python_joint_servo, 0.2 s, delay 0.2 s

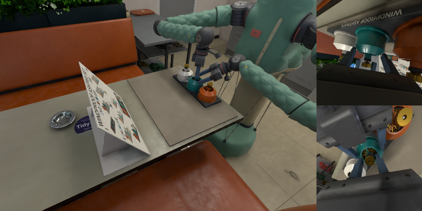R joints 77 39 -75 126 84 -101 136, 594 -74 867, 0 0 -100, 78 63 0, 37. L joints 64 39 -82 138 25 -64 58, 582 -60 838, 58 -58 -56, 71 71 0, 74. Torso joints 643. Base. Camera 1242 450 1351, -43 -60 -68, -82 57 1
right.servo_j([1.337, 0.689, -1.318, 2.193, 1.473, -1.762, 2.365])
right.gripper.move(0.037)
left.servo_j([1.123, 0.689, -1.433, 2.414, 0.430, -1.126, 1.021])
left.gripper.move(0.074)
torso.move(0.643)
base.move(0.000, 0.000, 0.000)

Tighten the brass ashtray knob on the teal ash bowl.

right.servo_j([1.358, 0.693, -1.339, 2.194, 1.481, -1.741, 1.472])
left.servo_j([1.123, 0.685, -1.440, 2.404, 0.439, -1.129, 1.016])
left.gripper.move(0.072)
